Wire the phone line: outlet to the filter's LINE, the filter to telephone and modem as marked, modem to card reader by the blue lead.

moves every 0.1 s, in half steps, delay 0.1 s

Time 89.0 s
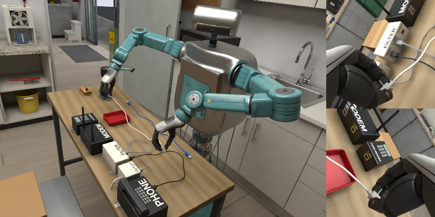C527 R436638542491599505452500412009t516536624i521559625m504559625e469573630 L514638435502599490599500516008t515464623i522441625m504441625e602572414

hold
hold
hold
R510504483500488500500 L489504515500512500500
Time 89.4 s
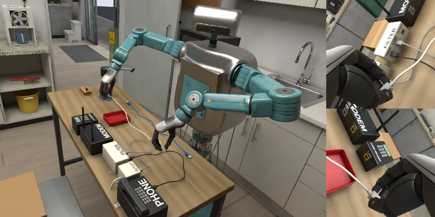C527 R436638542491599505452500412009t516536624i521559625m504559625e469573630 L514638435501599490599500516008t515464623i522441625m505441625e602572414

R520508465497474501500 L477510528502526501500t503477490i498514494m500510495
R530514448497460501500 L463516543502538501500
R537516436497452501500 L455518553502546501500
R542516427497446501500 L452520558502552501500t503476490i499515494
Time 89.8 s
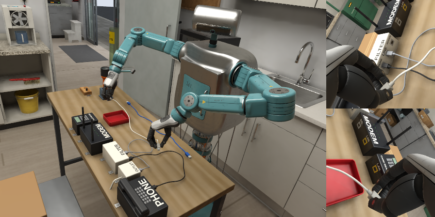C527 R441639534490599502471499404009t516536624i521559625m504559625e466573626 L508640441499599490600500496008t516464623i521441625m505442625e597572414

R543518426496444500500 L450522559503554502500t503475489m500511495e434492510
R543518426496444500500 L451522560503554502500i499516493
R541518426497444501500 L450522559502556501500
R541518426497442501500 L450526554502556501500
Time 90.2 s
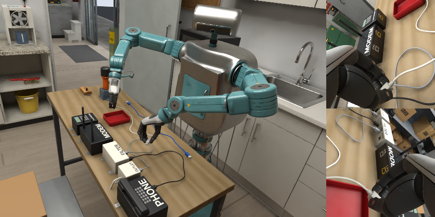C527 R450643519490599496510497401009t516536624i521559625m504559625e460572613 L498644454495600493591501459008t516464623i521441625m505442625e584571416

R541518426497442501500 L450528547501554503500
R541516429496446500500t502520493m500492496e485532422 L453532537502552504500
R539516433496450500500e490532425 L457536526503550502500
R532512445496458500500e495530432 L464536514502542501500
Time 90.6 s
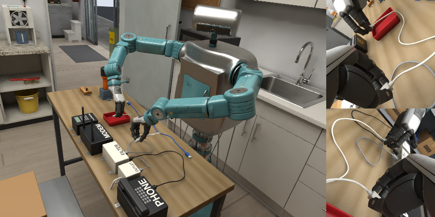C527 R458647503493599490548495412009t516535624i521559625m504559625e456578597 L487650463492600497569503428008t516464623i520441625m505442625e570578420

R525508457497466501500 L472530504501532503500
R514504476497480501500t502519492i499488495 L484520500501520503500
R507504488497490501500 L494512499
R502502497
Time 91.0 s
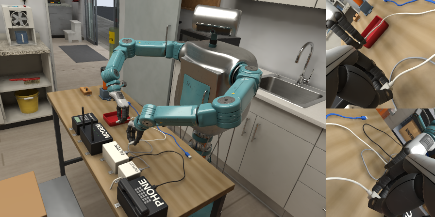C527 R463648496495599487565494424009t516535624i521559625m504558625e456583586 L482656464491600500553505416008t516464623i520441625m505442625e563588424

Rt502520492
Rt502524491i499486495m501492496
Rt502525490i499485494m501491496 L500500500500502500500
L500500500
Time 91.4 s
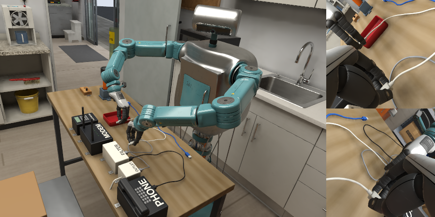C527 R463649495495599487566493425008t516536624i520559625m504558625e456583586 L482656464491600499553504416008t516464623i520441625m505442625e563589425

Ri500484494m500491495
R500500500502500501500t502523490i500485494
hold
Rt502522491m501491496
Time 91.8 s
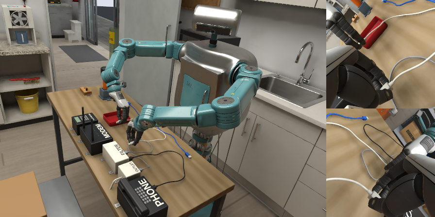C527 R463649495495599487566494425008t516536624i521559625m504558624e456583586 L482656464491600500553504415008t516464623i520441625m505442625e563589425

L494500494
L485500486500502500500
L471502478500504500500
L457504470499506502500
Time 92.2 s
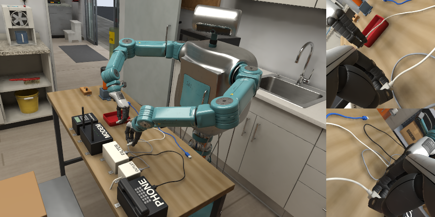C527 R463649495494599488566494425008t516536624i521559625m505559625e456583585 L480656462491600500552504415008t516464623i520441625m505442625e562590425

L458504469499506502500t502475490i500515494
L471502478
L482500487
L489500491
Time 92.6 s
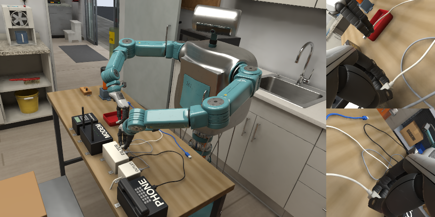C527 R463649495494599488566494425008t516536624i521559625m505559625e456583585 L472657457490600500549505413008t515464624i522441625m505442625e555593431

L491500492t502477491i499514495m500510496
L492500493
L493500496t502478491i499513495m500509496
Lt501480492i499512495
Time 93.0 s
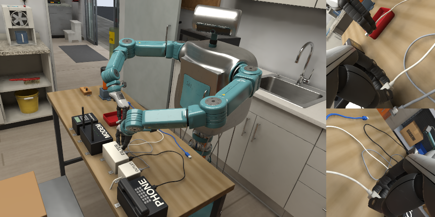C527 R463649495494599488566494425008t516536624i521559625m505559625e456583585 L471657456490600500549505413008t516464624i522441625m504442625e554593432

Lt501481493
Li498511496m500508496
Lt500481493
Lt501476490i498514494m500510495
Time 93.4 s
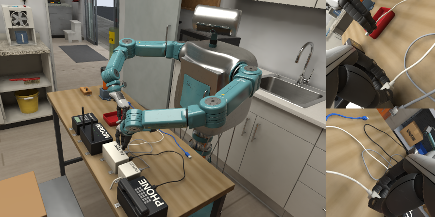C527 R463649495494599488566494425008t516536624i521559625m505559625e456583585 L471657456490600500549505413008t516464624i522440625m504442625e553594432

Lt503465482i499523489m501514493
L497500494t503464481i499524489
L493500489t503463480i500525488m501515492
L489498482i502526487
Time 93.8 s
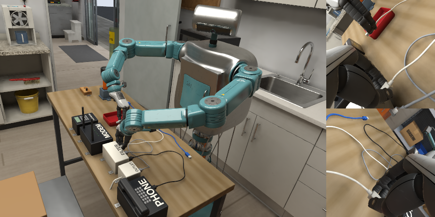C527 R463649495494599488566494425008t516536624i521559625m505559625e456583585 L471657456490600500549505413007t517463623i519440625m505442625e553594433

L486498480i501526488
L486498480
L493500489
L499502497t503464479m501514493e505490491
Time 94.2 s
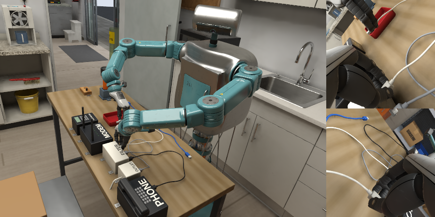C527 R463648496494599487566494425008t516536624i521559625m505559625e456583585 L470657455491600501548505412007t518463623i520440625m504442625e551594434

L501502498
hold
hold
L499500497t502472487i500521491m500511495
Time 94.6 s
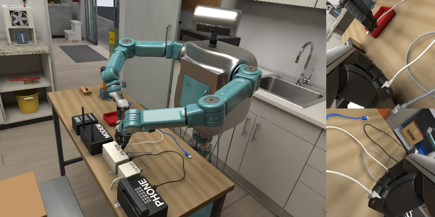C527 R463649495494599488566494425008t516536624i521559625m505559625e456583585 L470657455490600500549505413007t518462623i519440625m505442625e552593433

Lt500490497i500507498m500504499
Lt500501500i501500500m500499500
Lt500501500i501499500
Lt500501500i500498500m500498500
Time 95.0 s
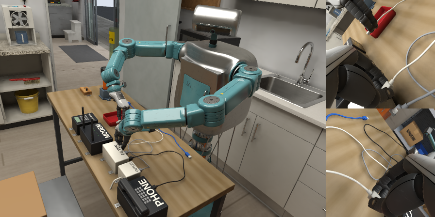C527 R463649495494599488566494425008t516536624i521559625m505559625e456583585 L470657455490600500549505413010t518464624i520438626m505440626e552593433

L502500501t500502500i500498500m500498500
L509502505495502504500t500502499i500498499m500498499
L517504510492504509500m500498499
L516502509493504508500t499502500m500499500
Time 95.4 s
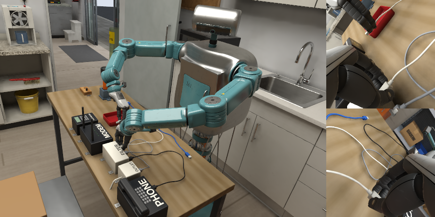C527 R463649495495599488566494425008t516536624i521559625m505559625e456583585 L471657456488599498548504412014t518466623i519436625m505438625e553593432

Li500500501
L499500502500500500500i500502500
Li500502500
Lt499501500i501501500
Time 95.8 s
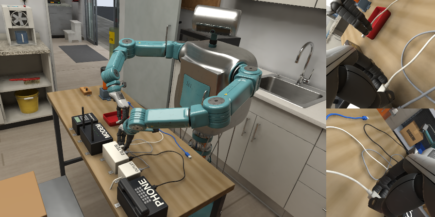C527 R463649495495599488566494425008t516536624i521559625m505559625e456583585 L472657457486599496547503412016t517468624i519436625m505437625e556592430

Lt498498501i502504500m499505500
hold
Li501504500m500505500
Lt499496500i500504500m500499500
Lt499495500i500504501
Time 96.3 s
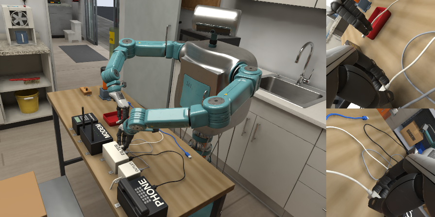C527 R463649495495599488566494425008t516536624i521559625m505559625e456583585 L472657457486599496547503412011t516467625i521440625m504441626e556592430

Lt499500500i500505500
Lt501486495i499509497m500507498
Lt503471487i498518491m501513495
Lt504467484i498519490m501513495
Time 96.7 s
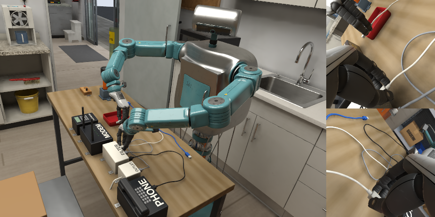C527 R463649495494599488566494425008t516536624i521559625m505559625e456583585 L472657457486599496547503412009t515465625i521443626m504440625e556592430

Li499520490m501513494
L495498493t505466483i501523489m500514494
L488498481t506463480i502526488m500516493
L483498474t505462478i499526486m501516492
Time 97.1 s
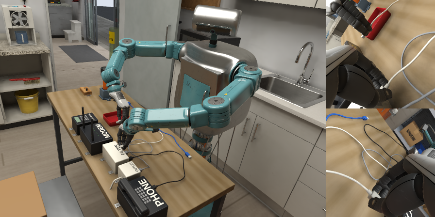C527 R463649495494599488566494425008t516536624i521559625m505559625e456583585 L472657457486599496547503412006t516462624i520442625m504441626e556592430

L476496465i499527486
L475496463t503463479m502517492
L479498465
L486498476
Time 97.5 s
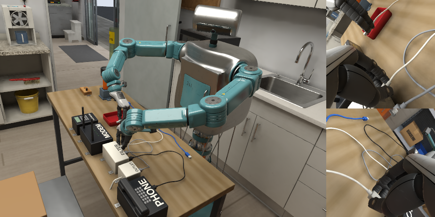C527 R463648496494599487566494425008t516536624i521559625m505559625e456583586 L471657455487599498545504411005t519461623i523441626m506440626e553593432

L496500495
L501502503
hold
L498500499
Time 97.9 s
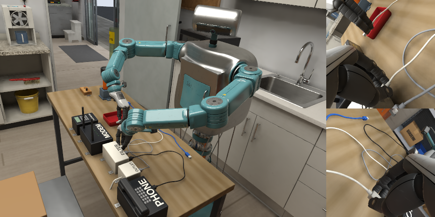C527 R463649495494599488566494425008t516536624i521559625m505559625e456583585 L471657456486599497546504411005t518461624i521441626m504440626e555593431

hold
hold
R501504494 Lt503463479
R504506489 L498500499t502473487i499520491m501512494
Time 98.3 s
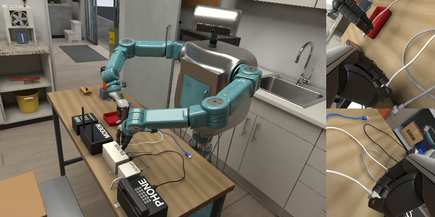C527 R463649495494599488566494425008t516536624i521559625m505559625e456583585 L471657456486599496547503412005t517461624i521442625m504441626e555593431

R507508483 L498498499t499494497i500504497m500501497
R509510480 L500496500t498509500i499493500m500494499
R509512477 L507486504t498511500i499491500m500492499
R510512476 L513472505t498512501i499491501m500493500e514474485
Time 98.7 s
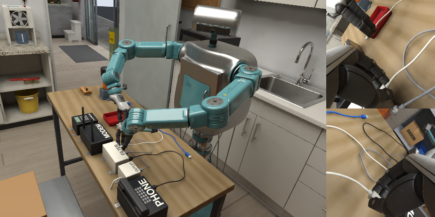C527 R465651492495599488566494425008t516536624i521559625m505559625e456584582 L471657456486599496547503412012t516465624i521439625m504438625e555593431

R510512476 L529458503500494500500t499507500i500495500m500497500
R511512477 L548448493500486500500t500502500i500499500
R511512477 L567452468500476500500t500499500i500501500
R511510477 L583466442500466500500e601458450
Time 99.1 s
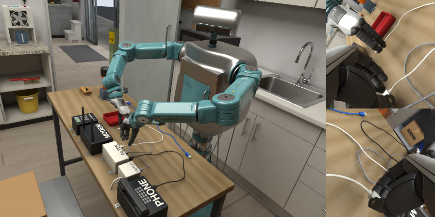C527 R467653487495599488566494425008t516536624i521559625m505559625e457586577 L479648455486599495553503415026t515474624i521433625m504433625e562586425

R509510477 L583482428500460500500e606464457
R510510478 L578490430503462499500e599472470
R507510483i500486495m499491496 L565496440503468499500
R505506487 L548496454500476500500
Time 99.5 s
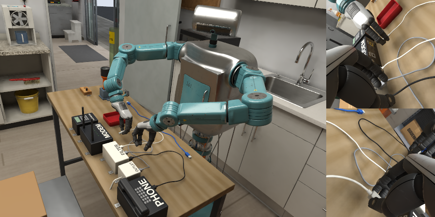C527 R469655482495599488566494425008t516536624i521559625m505559625e458588573 L495644441487599492574504432025t515473624i521433625m504433625e583578416

R502506492 L529498470498484499500
L514498485
Rt502521492i499487495m501492497 L503500495501498498500
Rt502520492 L501500498
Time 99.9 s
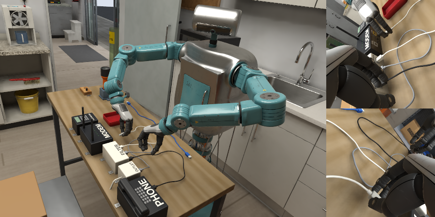C527 R469656481495599488566494425008t516536624i522559625m503559625e458588571 L500643435489599490580503440025t515473624i521433625m504433625e592577414

Ri499488495 L500500500500500500500
Rt502519493m501492496
hold
R495500497
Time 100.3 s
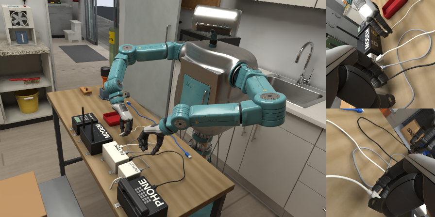C527 R469656481495599488566494425009t516536624i521559625m504559625e458588571 L501643435489599490580503440025t515473624i521433625m504433625e592577414

R485500489501500498500
R473502479t502521492e508506475
R459504471e512510463
R462502471501502498500t502522491i499487495m500492496
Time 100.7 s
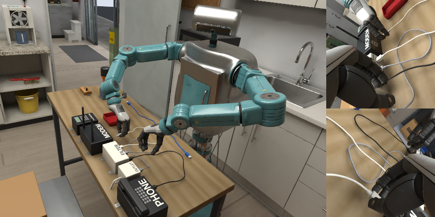C527 R465656478495599488566494425009t516535624i521559625m504558625e459589568 L501643435489599490580503440025t515473624i521433625m504433625e592577414

R473502479
R484500488500500500500
R488500493
R491500492
